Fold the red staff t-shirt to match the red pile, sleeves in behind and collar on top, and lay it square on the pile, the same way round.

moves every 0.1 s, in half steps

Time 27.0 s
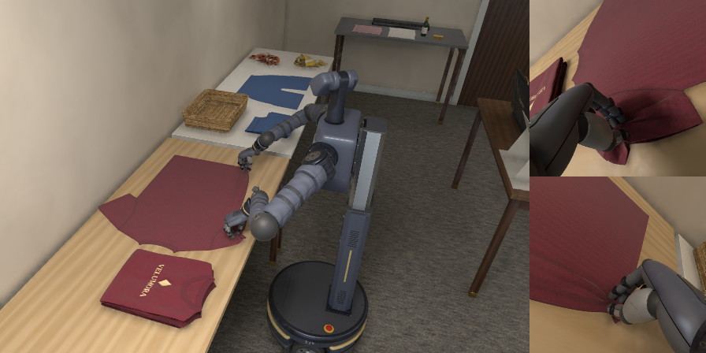C534 R487814718499600499404499526004t515535626i521553627m504554626r487548621l472550609e572751764 L481815594500600500600500500006t515467625i521446626m504446625r487450622l473449609e511740517

Rt500503499i500493498m500494500 Lt500494500i500506499m500505500
Rm500494499 Lt500498500i500507499m500505500l500501500
Rt500512497i499493498m500497499 L502508499t500498499m500506499r500501499
R502508499t502527491i498488495m501495497 L501506498t501482495i499509497m500504498
Rt504539483i498481492m501492495 Lt503469488i498515494m501507496
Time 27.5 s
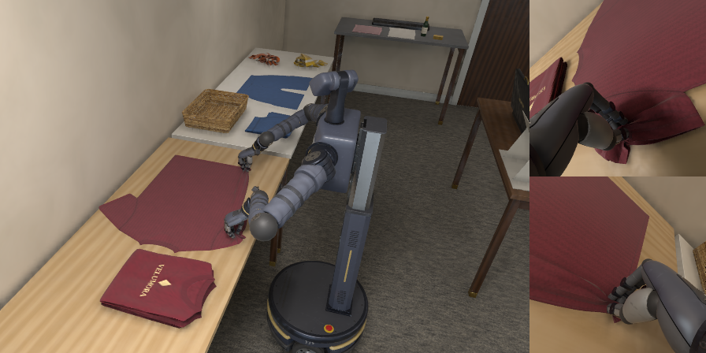C534 R487814717499600499404500526001t515536626i520552626m504552626r488547621l472549609e572751764 L481815594500600500600500500002t515467625i521450626m504449626r487453621l473451609e511740517

Rt505541479i498478489m501490494 L502506499t505459480i497520490m501509494
hold
R501506502
Rt505539480 Li497521490m501511494
L500506500
hold
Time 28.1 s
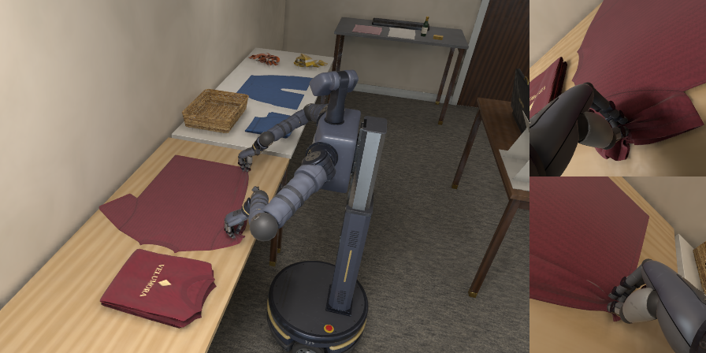C534 R487815718499600499404500526000t515537625i521552626m505553626r488547621l472549609e572751764 L481815594500600500600500500001t515465625i521449626m505448626r487453621l473451609e511740517

hold
R502506499t504536482i498479490m500491495r500502501l500501500 Lt504465483i498519491m500509495r500498501l499499500
R504506499t501516493i499496498m499504499r499513502l497512502 L504506499t501484494i500502498m499495499r499491501l497491502
R506506500t500486500i500521502m499521501r498529502l497526502 L506506498t500512499i500479501m498475501r499475502l497473502
R508506500t500472500i500532500m500526501r499530500l501533500 L508506498t500526500i500471500m499472501r500469500l501465500
R508506500t500467500i500528499m501523500r501520499 L506506500t500532500i499472499m500476499
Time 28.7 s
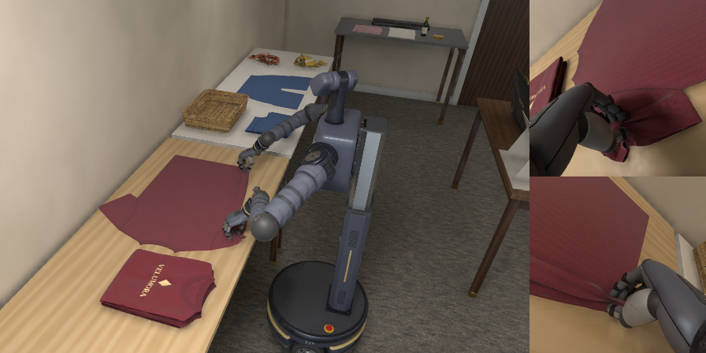C534 R488814717499600499404499526025t515528625i521566627m504569626r486572623l469573612e573751764 L483815594500600500600500500025t515472624i521435626m504430626r486431623l469427612e512740517

R506508500t500480499i500523496m501520498r502510499 L504506501t500520500i499474497m500480498r501489499l503489498
R504508501t500494499i500515495m500516497r501507499l501505499 L504506499i499482497m500485498r501492499l501496499
R506506498i500512497m500513498 L506504498i499487498m500489499
R508502498i500506499 L508504498t499501500i500494499l500498499
R508502498i500496502m500503500 L508504500i500499500r500499500
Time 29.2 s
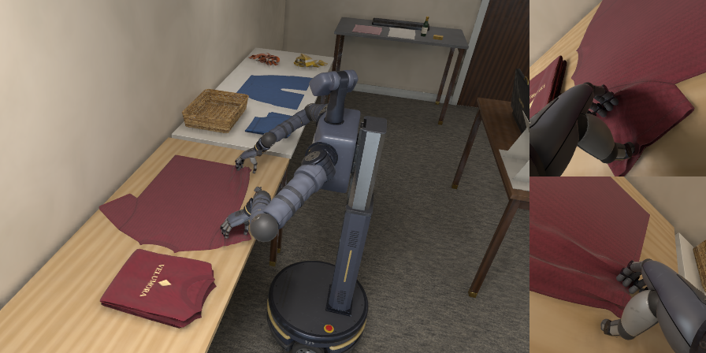C534 R490815717499600500404500526068t515509624i521593622m504592623r487585622l472587610e574751764 L484815594500600500600500500067t515490624i520406623m504409624r488415622l472413610e512740517

R506502498i500492503m500499501 L508504500t499500500i501503501m500495500r500501500
R506502498i500492502m500497501 L508504500t500494500i501508502m500501501r500502500l500501500
R508502498i500494501m499496502 L508504498t501490500i501511502m500504502
R508504498i500495501m499495502 L508504498t501489499i500510501m500505501
R508504498m499495502 L508506498t501493500m500504501r500501500l500502500
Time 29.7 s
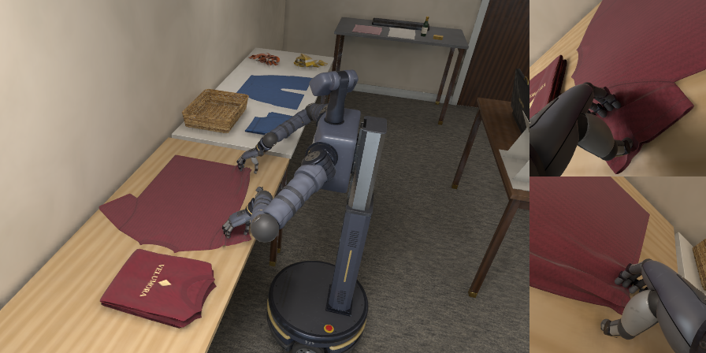C534 R492815716499600500404499526063t515509624i521585625m504589625r487585622l472587610e575750764 L486815594500600500600500500053t515481624i521415625m504411625r488417622l472414609e512741516

R508504498i501497500m500495501 L508506500t500497500i500505500m500504500r500503500l500504500
R508506500m500495501 L508506500r500504500l500504500
R508506500 L508506500t500502500m500503500r500504500l500503500
R508506500 L510506499r500503500l500503500
R508506498m500497500 L510506499
